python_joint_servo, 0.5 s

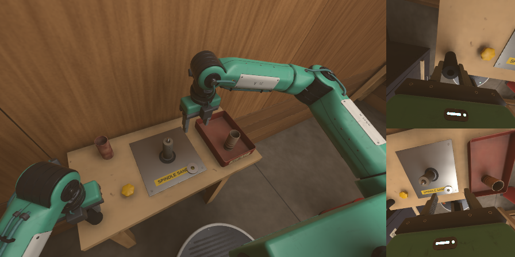R joints 100 2 -82 89 -81 99 -103, 499 119 194, 0 -1 -100, 20 -98 1, 68. L joints -31 73 44 133 86 -107 44, 343 470 81, 1 0 -100, 21 -98 0, 37. Torso joints 534. Base. Camera 161 296 638, 57 -28 -77, -29 -95 13
right.servo_j([1.743, 0.037, -1.429, 1.552, -1.406, 1.730, -1.804])
right.gripper.move(0.068)
left.servo_j([-0.548, 1.279, 0.762, 2.317, 1.508, -1.875, 0.762])
left.gripper.move(0.037)
torso.move(0.534)
base.move(0.000, 0.000, 0.000)

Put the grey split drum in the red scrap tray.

right.servo_j([1.670, -0.169, -1.509, 1.344, -1.500, 1.633, -1.833])
left.servo_j([-0.550, 1.282, 0.758, 2.318, 1.504, -1.871, 0.765])
left.gripper.move(0.000)
